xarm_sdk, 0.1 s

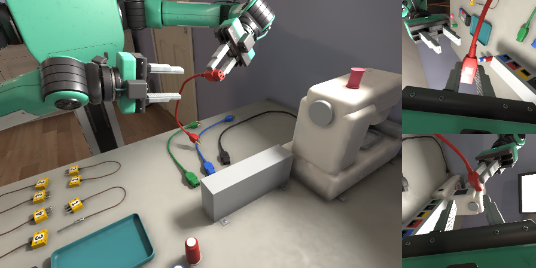R 657 79 299, 14 97 -22, 7 21 98, 48. L 660 191 302, 17 -85 -50, 12 52 -85, 26. Camera 1073 -150 466, -69 48 -54, 60 80 -5
right.set_servo_cartesian([657.4, 78.7, 299.1, 102.5, -2.2, 171.4])
right.set_gripper_position(372)
left.set_servo_cartesian([659.8, 191.4, 302.0, -120.4, 11.0, -174.9])
left.set_gripper_position(200)

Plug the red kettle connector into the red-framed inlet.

right.set_servo_cartesian([662.5, 93.2, 296.7, 93.1, -3.7, 171.4])
left.set_servo_cartesian([663.2, 179.9, 306.3, -112.6, 6.0, -171.2])
left.set_gripper_position(0)
